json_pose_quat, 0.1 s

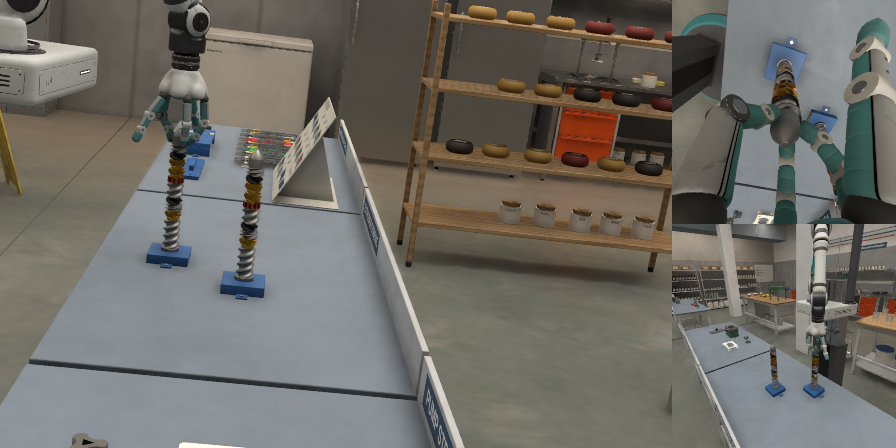R 317 320 275, 0 -1 -100, 89 -46 1, 23, tips 0 -20 146, 97 -31 142, 15 14 146, -8 16 145, -96 -31 142. Base. Camera 824 -1738 677, -7 97 -25, 99 10 13
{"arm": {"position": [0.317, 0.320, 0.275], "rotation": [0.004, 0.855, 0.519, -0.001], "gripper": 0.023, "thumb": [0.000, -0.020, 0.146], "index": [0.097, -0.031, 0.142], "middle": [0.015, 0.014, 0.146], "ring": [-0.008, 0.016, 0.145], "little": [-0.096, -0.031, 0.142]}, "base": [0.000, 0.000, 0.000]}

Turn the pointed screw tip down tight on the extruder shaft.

{"arm": {"position": [0.317, 0.322, 0.277], "rotation": [0.000, 0.900, 0.435, -0.001], "gripper": 0.008, "thumb": [0.000, 0.010, 0.124], "index": [0.099, -0.032, 0.140], "middle": [-0.007, -0.007, 0.127], "ring": [0.004, -0.008, 0.128], "little": [-0.093, -0.030, 0.144]}}
